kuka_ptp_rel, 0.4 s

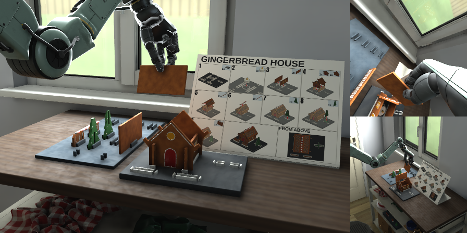R joints 11 42 88 -23 -105 -15, 696 -203 238, -34 -33 -88, 92 -30 -25, 0, tips 19 45 148, 31 64 150, 8 66 150, -14 52 67. Torso joints 716. Base. Camera -195 -501 351, 93 27 -26, 28 -96 2

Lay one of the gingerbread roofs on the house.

PTP_REL {A1 -1.60, A2 -0.53, A3 -1.35, A4 -10.53, A5 1.43, A6 13.19}
GRIP(0.0)
